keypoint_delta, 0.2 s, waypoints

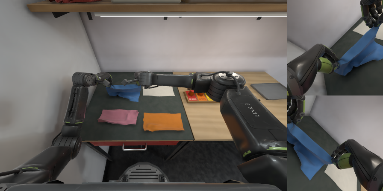R -36 464 508, -6 97 25, -24 -25 94, 0, tips 16 43 123, 22 55 125, 4 53 124, -12 49 122, -28 52 110. L -229 465 499, 6 97 23, -24 24 -94, 0, tips 16 -44 122, 21 -59 125, 4 -57 124, -13 -55 122, -28 -56 109. Base. Head 0 49. Camera 1414, 0 75 66, 100 0 0

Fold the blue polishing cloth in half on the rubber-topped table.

R500499500500500500500500500t501509497i499492497m500499499r500500500 L499499500t501494497i500506498m500501499r500500500l500500500 B500500500
